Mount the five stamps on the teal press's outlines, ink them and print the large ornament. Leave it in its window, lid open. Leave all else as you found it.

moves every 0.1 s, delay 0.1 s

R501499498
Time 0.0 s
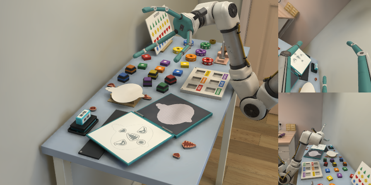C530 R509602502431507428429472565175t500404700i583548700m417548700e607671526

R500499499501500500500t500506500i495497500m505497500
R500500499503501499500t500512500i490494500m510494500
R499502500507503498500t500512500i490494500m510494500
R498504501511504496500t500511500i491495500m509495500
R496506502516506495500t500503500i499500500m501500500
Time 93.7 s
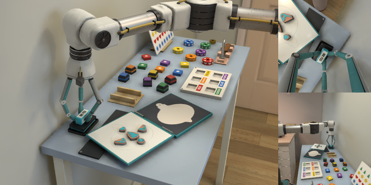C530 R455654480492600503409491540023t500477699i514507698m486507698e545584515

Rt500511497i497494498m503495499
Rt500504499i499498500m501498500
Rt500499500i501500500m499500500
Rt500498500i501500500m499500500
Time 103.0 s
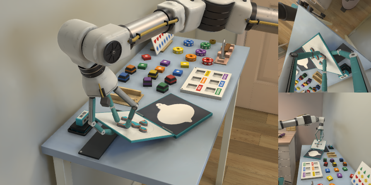C530 R485640451524594524406516530032t500475697i522512697m485508696e547570481

R515464513494500506500t500502500i495498499m503499500e514467539
R518464516492500507500t500498500i500501500m498501501e518469548
R521465519491500509500t500502499i497498499m502499499e523473557
R525467523489500510500t500498500i501500500m498501500
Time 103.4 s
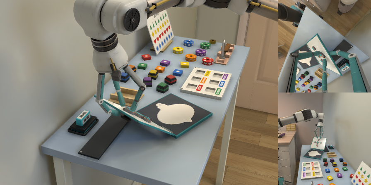C530 R490628455517597518405511529029t500475697i519511697m486508696e552559494

R529468527488500511500t500502500i497498499m502499499
R534469531487500512500t500498501i500501500m498501501
R537473533487500513500t500502500i496499499m502499500
R539478535487500513500t500498500i501501500m498501501e556498576
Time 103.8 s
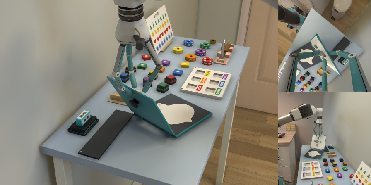C530 R498619464503600505404502528029t500475697i519511697m486508696e564551517

R540484537487500512500t500502499i497498499m502499499
R542489538487500512500i497498499m503499499
R543496539487500512500t500511498i489493497m511494497
R542502539487500512500t500510499i490494498
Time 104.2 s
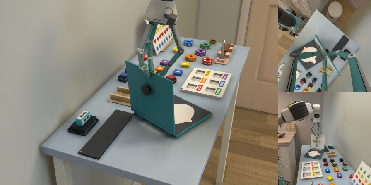C530 R511613475488599490405491528024t500477697i517510696m488507695e583552542

R542508539487500512500t500509499i491495498m508495498
R541513538487500512500t500507500i493496499m507496499
R540519536488500512500t500506500i492496499m508496499e585540540
R538525534488500512500t500506499i492496498m509496498
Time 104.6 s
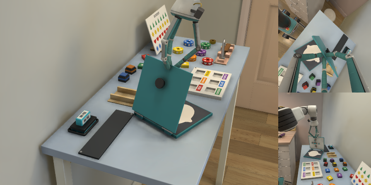C530 R523616488473593475407481531005t500489696i509505695m494502695e609563561

R536531532488500512500t500506499i490495497m511496497
R534536530488500512500t500506499
R530540527488500512500t500502500i494497499m506499499
R527542523488500512500t500496502i501501502m497504502
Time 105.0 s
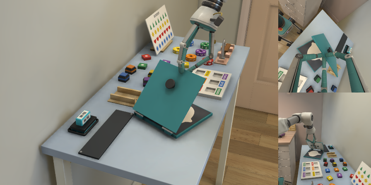C530 R534626498460584463410473534003t500491696i509504696m495501696e638577570

R522542518490500510500t500491503i506504503m491507503
R518541515491500509500t500491503i507505503m490508503
R513539511493500508500t500491502i508505502m490508502
R511536510494500507500i503502501
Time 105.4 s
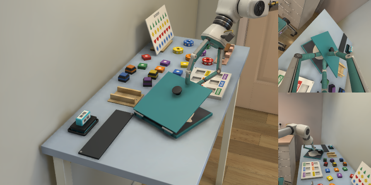C530 R541640504451573453414466537021t500483699i515509699m486508699e661587568

R509533507495500506500t500495500i502501500m498501500
R507530505495500505500t500497500
R505525503496500504500
R504520502497500503500t500497500i503501500m498501500
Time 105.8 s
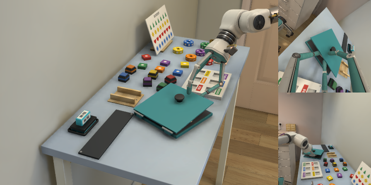C530 R543651506446567448416463539030t500477700i517510699m482510700e670589566

R503514502
R503508501i502501500m498502499
R504503502
R505503503t500499500
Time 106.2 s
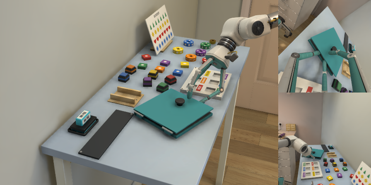C530 R544655507445564447417462540034t500476699i520511699m480511699e672590565

R506503505t500499500
R507501506t500502500i496498499m504498499
R508493506t500508498i490495497m509495498e513503496
R508487505t500513497i485492495m514491496e514503496
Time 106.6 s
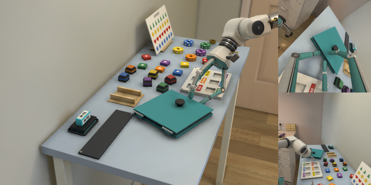C530 R546656509445564447417462540031t500477699i518510699m481511699e674590565

R506488503t500498500i504502501m497501501e511502496
Rt500494502e507501498
hold
hold
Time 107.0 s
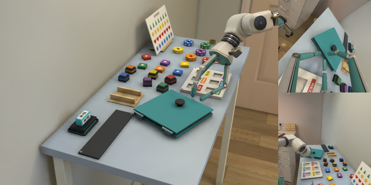C530 R548653511445564447417462540029t500478699i518510699m482510699e677590563

hold
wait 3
R500499497
hold
hold
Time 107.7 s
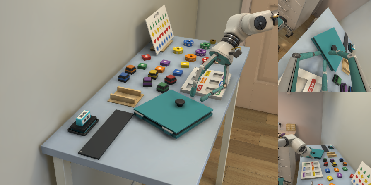C530 R548653511445564447417462540032t500477700i520511699m480511699e677590563

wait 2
R499496498501500500500
R498494497502500498500t500503500i498499500m502499500
R495490494505500495500t500505500i496498500m504498500
R491489491509500491500t500505500
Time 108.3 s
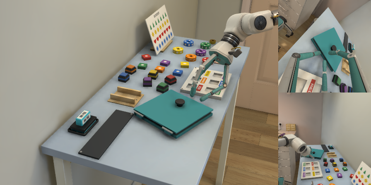C530 R547652510445565447417462540032t500478700i519511699m481511699e677590564

R487489488513500487500t500505500i496498500m504498500
R484489486516500485500t500505500i496498500m504498500
R483490485517500484500t500505500i496498500
R482490484518501483500t500505500i496498500m503498500
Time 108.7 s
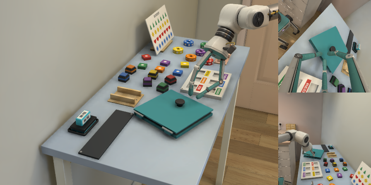C530 R544650508455578456412469535019t500485700i514508699m486508699e664589567

R482491484518501483500t500505500i496498500m503498500
R481491484518501483500t500505500i496498500m503498500e420479499
R482491484518500483500t500505500i496498500m503498500e419476492
R482491484518500483500t500505500i496498500m503498500e420474486
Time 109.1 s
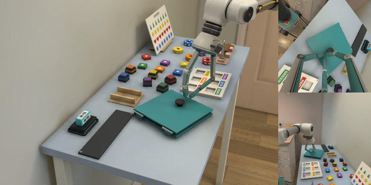C530 R539649504472592473407480531009t500491700i510506699m489506699e639584570

R483492484517500483500t500505500i496497500m503498500e423475480
R484493485516500484500i496497500m504498500e431476477
R487495488513500487500i496497500
R491495491510500491500m504498500
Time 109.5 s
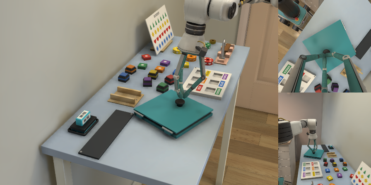C530 R534647501491599492404494528001t500496700i506504700m492504699e612575565

R496497494506500495500m504497500
Rt500504498i496497498m502499499
Rt500507497i492495496m506497497
Ri492495497
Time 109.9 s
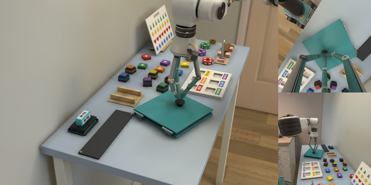C530 R532646499499600500404499528000t500495700i505504701m494504700e602571560

Rt500506498
hold
R500501499
R500505498
R500508498499500499500
R501509498t500505498i493495497
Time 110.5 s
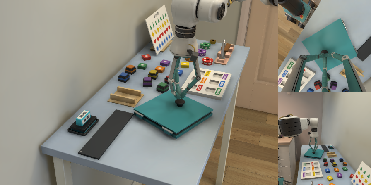C530 R532647499499600500404499528000t500496700i505504700m494504699e601572560

R501508499
R501507499i494496497
R501506499
R501508499t500509496i489493495m511494495
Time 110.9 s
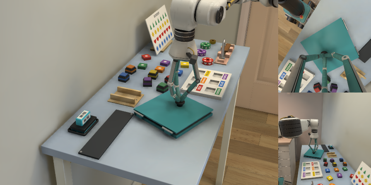C530 R532649499500600500404500528000t500496700i504504700m494504699e601573560

R501510499t500519492i477486488m523486489
R501512499t500529487i465479480m533480481
Rt500528487
R501512500
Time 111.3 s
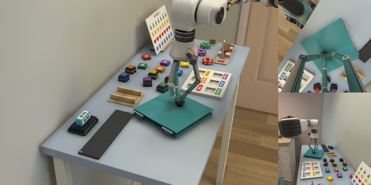C530 R532649499499600500404500528000t500497698i503504698m495503698e601573560

Ri467479481m532481482
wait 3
R501510500
R501507500
R501503500
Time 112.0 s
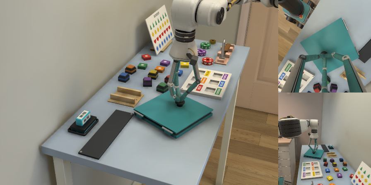C530 R532650499499600500404500528000t500497698i503504698m495503698e601574560

R501499500
R502495500
R502490499
R502488499
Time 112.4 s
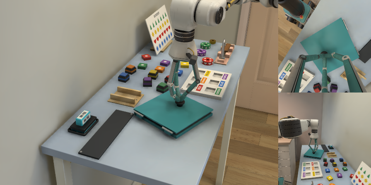C530 R532649499500600499404500528000t500498698i503504699m495503698e601574560

R501490498
hold
hold
hold
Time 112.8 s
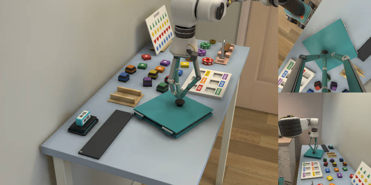C530 R532647499500600500404500528000t500498698i503504699m495503698e601572560

R503499501498500503500t500526488
R507499504496500506500t500516492i478485487m522487488
R513499508491500510500t500495498i500498497m501500497
R518499511487500514500t500481501i515507501m487508501
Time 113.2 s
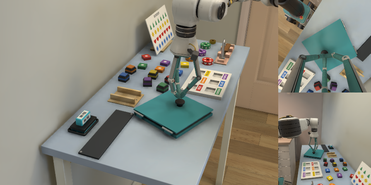C530 R533647500498600498404498528000t500497698i503504699m495503698e604573561

R521499514484500516500t500481502i516509502m485510502
R522499515483500518500t500486502
R522500516483500518500m495503501
R522501515483500518500i501501500
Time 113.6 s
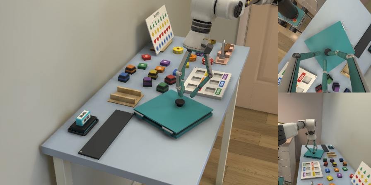C530 R538646503481596482405486529030t500478699i518511700m482511700e627580569

R522502514483500518500
R520504514484500517500i500499499
R517509512487500514500t500501500m500499499
R513515510490500511500m500499500
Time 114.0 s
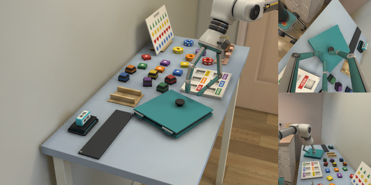C530 R544647507462585464410473533032t500477699i519512700m481512700e656587569

R509517506494500507500
R505515503496500504500
R503510501
hold
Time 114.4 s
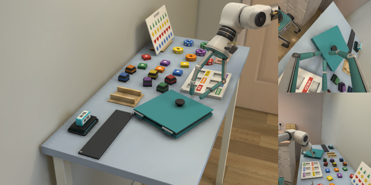C530 R547651509453577456413467536031t500478699i519511699m481511700e668589566

hold
hold
hold
R500501498
R499503497
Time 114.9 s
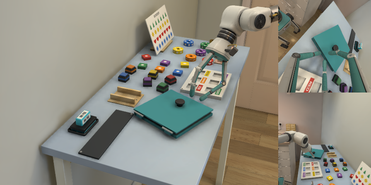C530 R547653510453576456413467536031t500478699i519511699m481511700e669589566

R498506496
R497508495500500499500
R496507494
R495505494
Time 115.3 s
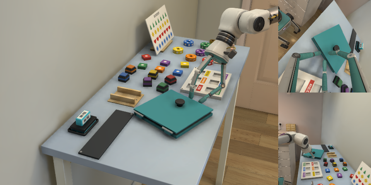C530 R546655509453577456412468536031t500478699i519511699m481511700e668589567

R496503494
hold
R499497497499500502500
R501495498497500503500t500502500i498499500m502500500
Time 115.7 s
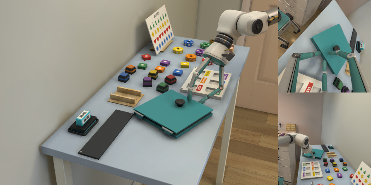C530 R545656508454577456412468536031t500478699i519511699m481511699e665589567

R502493499495500505500t500503499i496498499m505498499
R502490500493500507500t500508498i490494497m511494497
R502487500492500509500t500505498i494496498m508496497
R502484500491500510500t500505499i495497499m507497498
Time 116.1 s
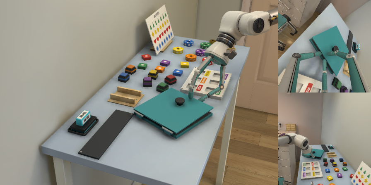C530 R545654508449571451414465538020t500482698i513507697m486508698e669589566

R501480499491500510500t500503500i498499500m505498499e521503494
R499476498491500509500t500503500e517503495
R497470495t500503500i498499500e510502497
R494465492498500502500t500504499i496498499m506497498e500500501
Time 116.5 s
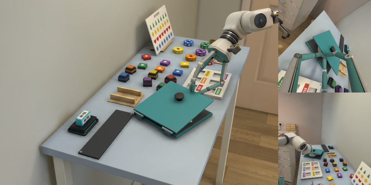C530 R544647507442560445419460542012t500486698i510505697m489506698e675590564

R490461488504500496500t500504499e484497506
R487459484508500492500m505498499
R482457480512500488500t500501500i499499500m503499500
R479456476514500486500
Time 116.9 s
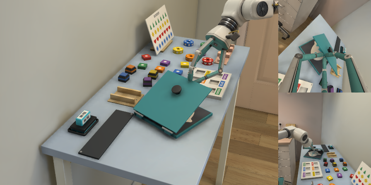C530 R541634504445565447417462540008t500488697i508505697m491504697e671589565

R474456472516500484500
R469457467517500484500t500500501i500500501m501500500e404462504
R465460463517500483500t500499501i501500501m500501501
R462465460517500483500
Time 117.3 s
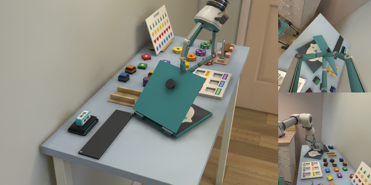C530 R533622497458582460410471534008t500488698i509505698m491504698e645581570

R460472458517501483500m500501500
R459479456517501483500t500501499i499500499m501499499e401452457
R458486456517500485500e408457448
R459493456516500486500e418464443
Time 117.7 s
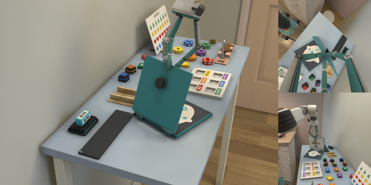C530 R521614485477594477406484530009t500488698i509505698m491504698e610564562

R459499456514500487500m500501500e426472439
R460504457513500487500t500498500i501500500m499501500e432481436
R461508458513500488500
R462513459513500488500t500497500i502501500m498502500
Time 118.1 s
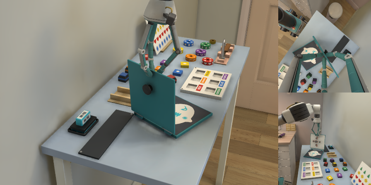C530 R507614472493599493404495528010t500488697i510506698m491504697e582553541

R463518461513500488500t500499500
R465523463513500488500t500499500i502501500m498502500
R469527467513500488500t500495501i505503501m494504501
R472529470513500489500i505503501
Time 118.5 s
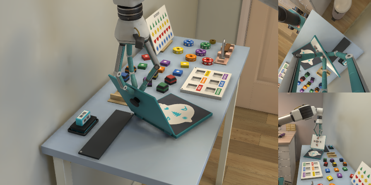C530 R496620460508599507404506528015t500486697i513508698m489506698e563553517

R476531474512500490500t500490501i511506501m490506501
R479531477510500491500t500496501i506503501m495503501
R483532481508500493500t500492501i510506500m492505501e483527442
R487533484506500495500t500496501i506503500m496503501e487527451
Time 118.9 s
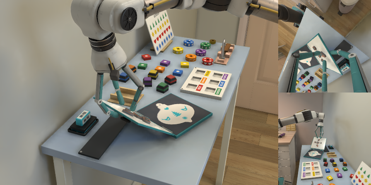C530 R488631453521596520406515529036t500477699i524514700m480511699e551560492

R491533488505500497500t500491500i510506499m492505500e489526460
R494532491504500497500t500497500i504502499m497502500e493526468
R497531495503500498500t500493500i506504499m494504500
R499529497502500499500i503501500m497502500
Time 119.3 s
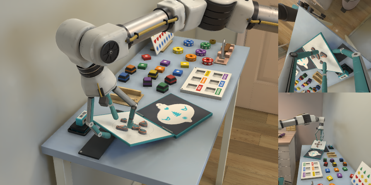C530 R485642450526593525407518531054t500469699i534520699m473516699e547569478

R500526498t500490500i506503500m492505500
R500523499501499500500t500496500i502501500m496502500
R501520499t500492500i505503499m493504500
R502517500t500496500i502501499m496502500
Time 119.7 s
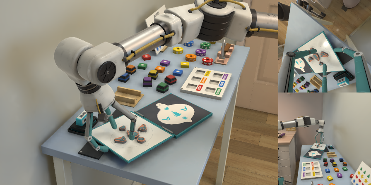C530 R484651450527593526407518530069t500461699i539523699m467519699e546575475

R502514500500500500500t500494500i502501500m494503500
R502510500i499499501
R499505497i498499501
R497501495
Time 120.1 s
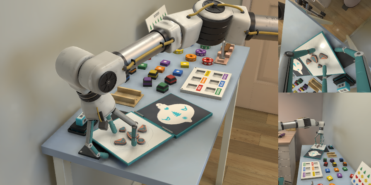C530 R484656450527593527407519530079t500455699i541523699m461523699e546578476

R495499493
R494497492
R496492493
R498488495
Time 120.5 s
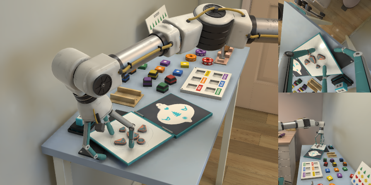C530 R482656448527593526407519530078t500455699i540523700m460523699e545579471

R500488497
hold
hold
hold
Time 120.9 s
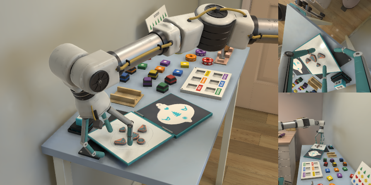C530 R482653447527593526407519530078t500455699i540523700m460523699e546579468

hold
hold
R502499500
R503499501
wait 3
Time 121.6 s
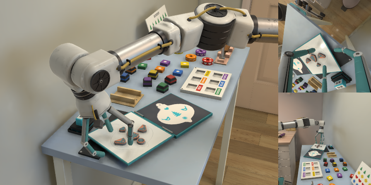C530 R482653447527593527407519530078t500455699i540523700m460523699e546579469

hold
R501495500
R502491500
R503484500500501502500e502488505
R506478502499502504500t500497500i502501500m498501500e502479518
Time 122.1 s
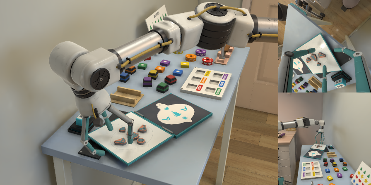C530 R482651447527593526407518530078t500455699i540523700m460523699e546578469

R510475506498504509500t500491500i507504500m493504500
R515476509496507514500t500486500i512507500m488507500
R520480513494510519500t500484500i515509500m485509500
R525484515492512522500t500488500i512507500m488507500
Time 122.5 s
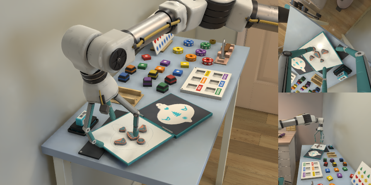C530 R484644449517596523407508535099t500443700i548528700m452528699e547569481

R528487516490512524500t500493500
R530489516489513525500
R530490516488513524500
R530491515487513524500
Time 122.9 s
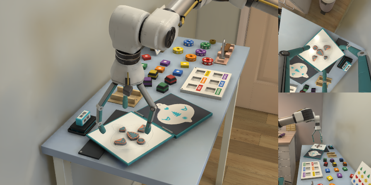C530 R491640454492599513414486548120t500434700i557533700m442533699e557558509

R529492515487513523500
R529492514486513523500
R528492514485512522500
R528492514484511522500
